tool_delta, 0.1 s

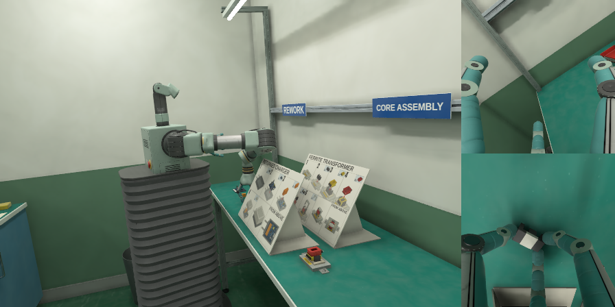R 62 498 1522, 0 100 0, 96 0 -29, 34, tips 0 -41 147, 14 8 147, -16 9 147. L -78 249 1918, 99 7 8, 8 5 -100, 142, tips 0 82 147, 71 -41 147, -71 -41 147. Base. Camera 520, -1 16 99, 100 9 0

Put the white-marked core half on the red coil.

R499500475500500500485t500509498i489494494m512493494 L500500500500500500500
